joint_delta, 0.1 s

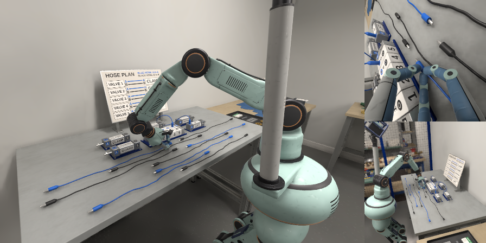R joints -41 53 84 -44 74 -30, 434 207 861, 10 -71 -70, -11 69 -72, 6, tips 0 -19 147, 7 0 142, -7 0 142. Torso joints 279. Base. Camera -249 714 1321, 69 -63 -36, -66 -75 3

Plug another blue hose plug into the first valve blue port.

R501482514501492501496t500500500i489499494m511498494 B500500500
